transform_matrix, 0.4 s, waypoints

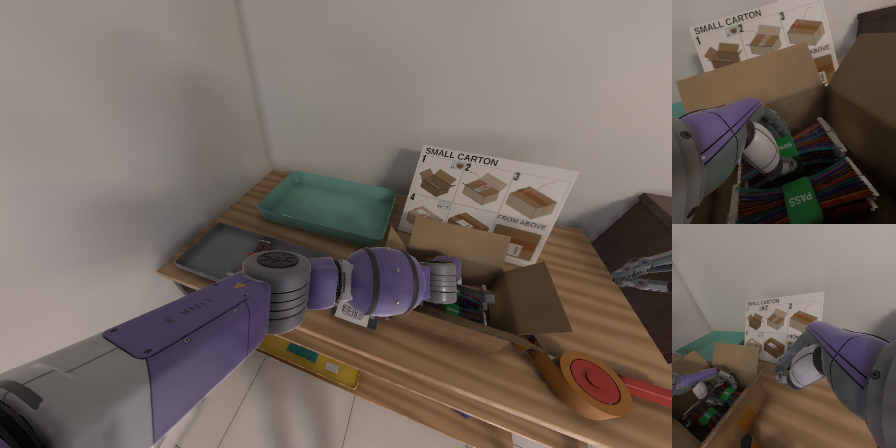R 476 -487 215, 14 74 -66, 99 -7 14, 0, tips 15 42 124, 22 51 126, 4 50 125, -12 51 122. L 521 -243 53, 4 -37 -93, -97 20 -12, 34, tips 15 -23 124, 24 -72 125, 6 -72 125, -10 -42 56. Base. Head 9 43. Camera 154 13 577, 73 11 -68, 15 -99 0
right matrix: -0.058 0.988 0.144 0.476 0.674 -0.068 0.735 -0.487 0.736 0.140 -0.662 0.215; gripper: 0.000; thumb: 0.015 0.042 0.124; index: 0.022 0.051 0.126; middle: 0.004 0.050 0.125; ring: -0.012 0.051 0.122
left matrix: -0.235 -0.971 0.040 0.521 -0.906 0.204 -0.371 -0.243 0.352 -0.123 -0.928 0.053; gripper: 0.034; thumb: 0.015 -0.023 0.124; index: 0.024 -0.072 0.125; middle: 0.006 -0.072 0.125; ring: -0.010 -0.042 0.056
base: 0.000 0.000 0.000
head: 0.154 0.742

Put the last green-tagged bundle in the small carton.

right matrix: -0.053 0.988 0.142 0.476 0.670 -0.070 0.739 -0.487 0.741 0.135 -0.658 0.216; thumb: 0.015 0.043 0.122; index: 0.021 0.047 0.124; middle: 0.004 0.049 0.124
left matrix: -0.235 -0.971 0.042 0.521 -0.907 0.204 -0.369 -0.243 0.350 -0.125 -0.929 0.052; gripper: 0.037; thumb: 0.015 -0.022 0.124; index: 0.024 -0.073 0.125; middle: 0.006 -0.073 0.125; ring: -0.010 -0.042 0.057
